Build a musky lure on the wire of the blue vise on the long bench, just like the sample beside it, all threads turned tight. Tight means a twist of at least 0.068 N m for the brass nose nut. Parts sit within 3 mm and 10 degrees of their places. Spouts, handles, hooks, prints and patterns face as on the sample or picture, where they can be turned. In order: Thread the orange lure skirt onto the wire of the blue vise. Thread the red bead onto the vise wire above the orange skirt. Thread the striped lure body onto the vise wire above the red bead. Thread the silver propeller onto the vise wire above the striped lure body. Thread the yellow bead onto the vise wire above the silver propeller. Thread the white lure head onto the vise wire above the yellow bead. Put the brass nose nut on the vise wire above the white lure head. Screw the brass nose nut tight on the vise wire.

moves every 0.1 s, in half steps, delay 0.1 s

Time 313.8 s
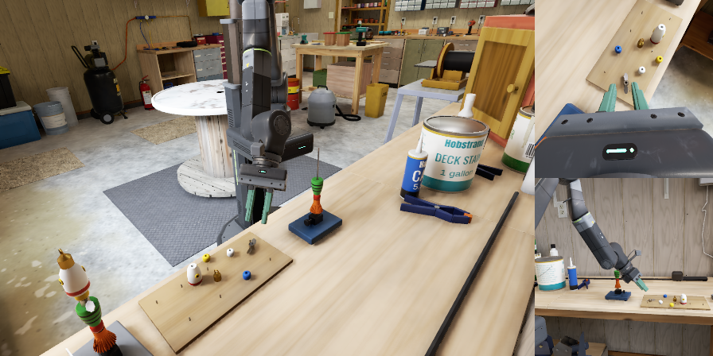C528 R486604391478576439404493526027e492480470

R486526476478518494500
R496524488484512494500
R498516498492506496500
hold
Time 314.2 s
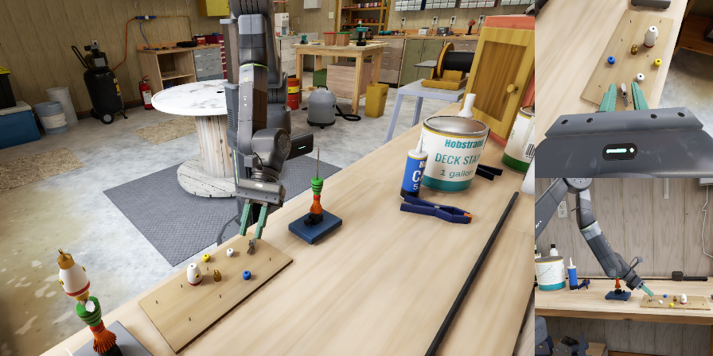C528 R484610387474570433407500536027e490486465

hold
hold
hold
R500510502
R500520502
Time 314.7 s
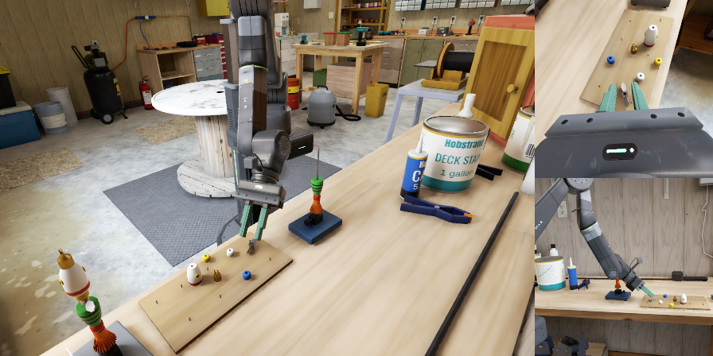C528 R484610387474570433407500536027e490486464

R500524502
R502518502
R502512504
hold
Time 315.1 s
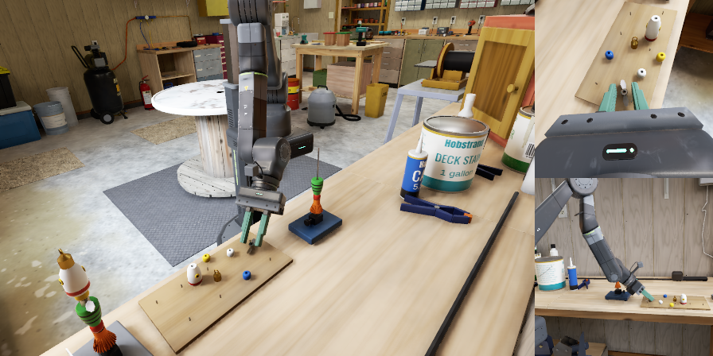C528 R484615387474570433407500536027e489489462

hold
R500496502500500500481
R500498502
hold
hold
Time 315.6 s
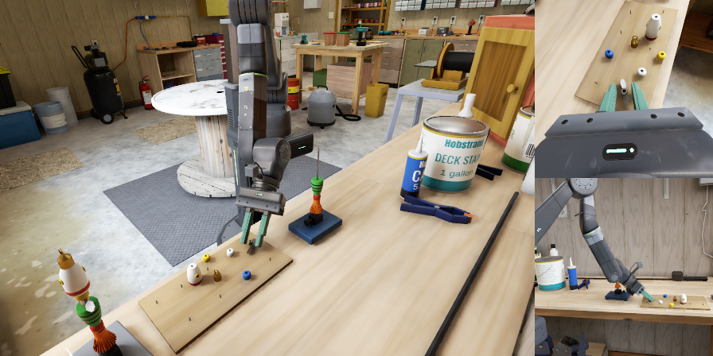C528 R484615387474570433407500536027e489490461

hold
hold
hold
hold
R500476502
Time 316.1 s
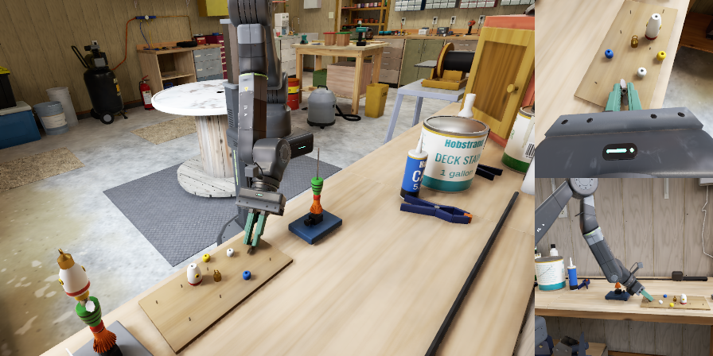C528 R484615387474570433407500536012e489490461

R502452500498502500500
R506422496490504500500
R510404490484506502500
R512390490480510504500
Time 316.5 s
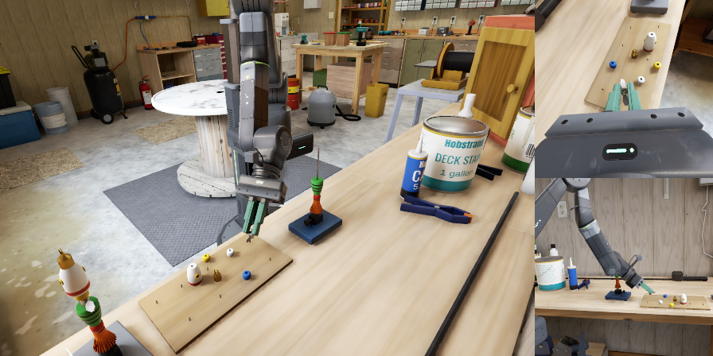C528 R485601386472565430408502538012e492481469

R514388492480512504500
R516388494478512504500
R518388496478514504500
R524388498478516504500
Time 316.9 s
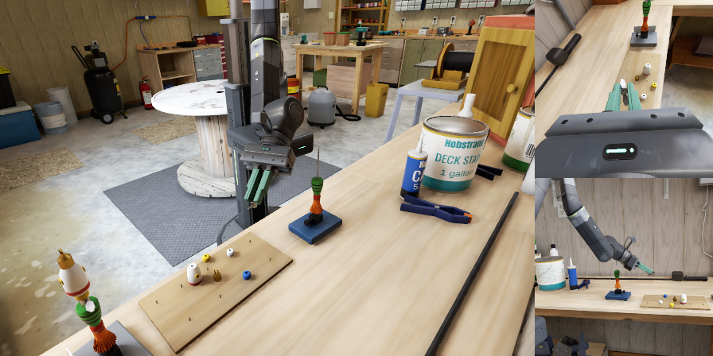C528 R488577384464553424411506546012e499471480

R530392500480518502500
R542402504482522500500
R552416506486524498500
R564440512492526496500
